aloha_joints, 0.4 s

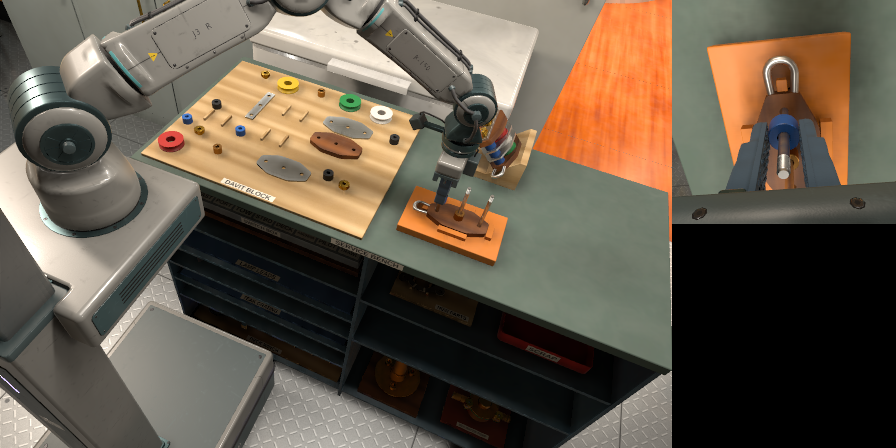R joints 39 62 -29 71 31 55 19, 428 -519 888, -1 0 -100, 100 -3 -1, 22. Torso joints 586. Base. Camera -315 -535 1585, 62 20 -76, 38 -92 7
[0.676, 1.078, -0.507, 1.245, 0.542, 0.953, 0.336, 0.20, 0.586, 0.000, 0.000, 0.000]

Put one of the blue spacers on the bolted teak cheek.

[0.688, 1.132, -0.486, 1.233, 0.556, 0.908, 0.331, 0.30, 0.586, 0.000, 0.000, 0.000]
